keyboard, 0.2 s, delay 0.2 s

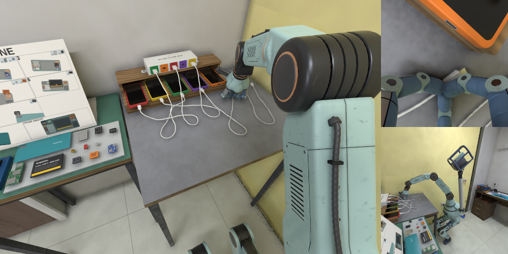R 192 466 638, 1 93 38, 88 -19 43, 1, tips 0 -9 130, 6 3 127, -8 5 130. Base. Head -22 47. Camera 466, 0 73 68, 100 0 0

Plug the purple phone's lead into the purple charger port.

> r8 x1
